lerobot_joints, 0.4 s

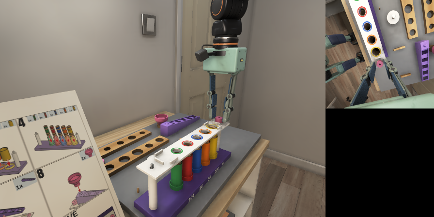R joints -33 19 -50 121 19 49 63, 409 -75 161, -1 0 -100, 100 -4 -1, 31. Torso joints 341. Base. Camera 193 414 345, 64 -70 -32, -74 -67 -1
{"j1.pos": -32.9, "j2.pos": 18.8, "j3.pos": -50.2, "j4.pos": 121.0, "j5.pos": 19.0, "j6.pos": 48.9, "j7.pos": 63.4, "grip.pos": 22, "t1.pos": 340.6, "forward.pos": 0.0, "left.pos": 0.0, "turn_left.pos": 0.0}

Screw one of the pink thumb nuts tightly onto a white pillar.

{"j1.pos": -22.6, "j2.pos": 16.0, "j3.pos": -38.1, "j4.pos": 121.0, "j5.pos": 13.2, "j6.pos": 47.8, "j7.pos": 16.8, "grip.pos": 22, "t1.pos": 340.6, "forward.pos": -0.2, "left.pos": 0.1, "turn_left.pos": 0.0}
